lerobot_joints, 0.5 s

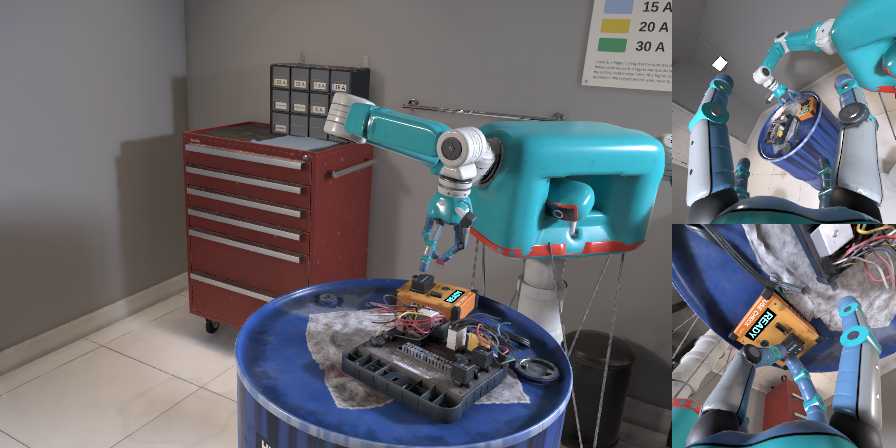R joints 65 109 -56 125 -72 90 -6, 310 -447 997, -7 -5 -100, -76 -65 9, 6, tips 0 -6 122, 75 0 122, 0 13 123, -75 0 122. L joints 65 28 -14 89 -55 81 -129, 424 37 1200, -38 -92 -10, -92 38 4, 126, tips 0 73 123, 73 0 123, 0 -73 123, -73 0 123. Torso joints 397. Camera 1312 -923 1397, -92 24 -30, 24 97 4
{"right_j1.pos": 64.6, "right_j2.pos": 109.1, "right_j3.pos": -55.6, "right_j4.pos": 125.0, "right_j5.pos": -71.5, "right_j6.pos": 90.2, "right_j7.pos": -6.3, "right_grip.pos": 4, "right_thumb_x.pos": 0.0, "right_thumb_y.pos": -6.1, "right_thumb_z.pos": 121.8, "right_index_x.pos": 75.5, "right_index_y.pos": 0.0, "right_index_z.pos": 121.9, "right_middle_x.pos": 0.0, "right_middle_y.pos": 12.9, "right_middle_z.pos": 123.0, "right_ring_x.pos": -75.5, "right_ring_y.pos": 0.0, "right_ring_z.pos": 121.9, "left_j1.pos": 64.6, "left_j2.pos": 27.6, "left_j3.pos": -13.6, "left_j4.pos": 88.7, "left_j5.pos": -54.6, "left_j6.pos": 80.7, "left_j7.pos": -128.5, "left_grip.pos": 100, "left_thumb_x.pos": 0.0, "left_thumb_y.pos": 72.7, "left_thumb_z.pos": 123.1, "left_index_x.pos": 72.8, "left_index_y.pos": 0.0, "left_index_z.pos": 123.1, "left_middle_x.pos": 0.0, "left_middle_y.pos": -72.8, "left_middle_z.pos": 123.1, "left_ring_x.pos": -72.8, "left_ring_y.pos": 0.0, "left_ring_z.pos": 123.1, "t1.pos": 397.3}

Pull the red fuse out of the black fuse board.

{"right_j1.pos": 63.4, "right_j2.pos": 109.2, "right_j3.pos": -56.2, "right_j4.pos": 126.5, "right_j5.pos": -72.8, "right_j6.pos": 88.5, "right_j7.pos": -7.3, "right_grip.pos": 0, "right_thumb_x.pos": 0.0, "right_thumb_y.pos": 5.1, "right_thumb_z.pos": 114.5, "right_index_x.pos": 75.1, "right_index_y.pos": 0.0, "right_index_z.pos": 122.1, "right_middle_x.pos": 0.0, "right_middle_y.pos": -6.8, "right_middle_z.pos": 110.2, "right_ring_x.pos": -75.1, "right_ring_y.pos": 0.0, "right_ring_z.pos": 122.1, "left_j1.pos": 64.6, "left_j2.pos": 27.6, "left_j3.pos": -13.6, "left_j4.pos": 88.7, "left_j5.pos": -54.6, "left_j6.pos": 80.7, "left_j7.pos": -128.5, "left_grip.pos": 100, "left_thumb_x.pos": 0.0, "left_thumb_y.pos": 72.7, "left_thumb_z.pos": 123.1, "left_index_x.pos": 72.8, "left_index_y.pos": 0.0, "left_index_z.pos": 123.1, "left_middle_x.pos": 0.0, "left_middle_y.pos": -72.8, "left_middle_z.pos": 123.1, "left_ring_x.pos": -72.8, "left_ring_y.pos": 0.0, "left_ring_z.pos": 123.1, "t1.pos": 397.3}
